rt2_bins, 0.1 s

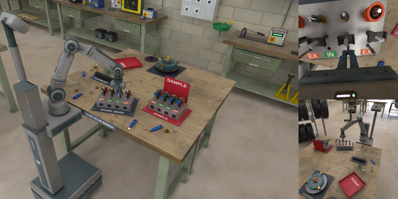R 377 -333 1092, -1 0 -100, 40 -92 0, 7. Base. Camera -781 -1297 2050, 72 42 -55, 54 -84 6

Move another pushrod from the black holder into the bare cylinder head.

0 128 128 128 128 128 128 203 128 128 128
